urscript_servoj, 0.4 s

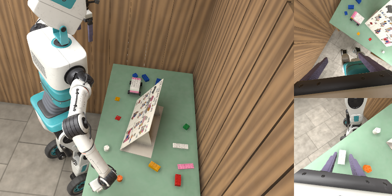R joints 64 128 -132 90 -45 54 -165, -61 -543 789, -1 41 -91, 100 3 0, 50. L joints 112 35 -60 118 -51 115 -82, 272 137 1195, 0 0 -100, 0 -100 0, 128. Torso joints 385. Base. Camera -368 -1122 2182, 48 48 -74, 79 -61 11
servoj([1.1152, 2.2346, -2.3004, 1.5656, -0.7889, 0.9438, -2.8716]) # right
rq_move(156) # right
servoj([1.9468, 0.6087, -1.0502, 2.0682, -0.8869, 2.0045, -1.4379]) # left
rq_move(0) # left
set_torso([0.385])
set_base([0.000, 0.000, 0.0000])

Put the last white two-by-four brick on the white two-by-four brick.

servoj([1.1162, 2.2266, -2.3049, 1.5637, -0.7929, 0.9358, -2.8686]) # right
set_base([0.000, 0.000, -0.0002])
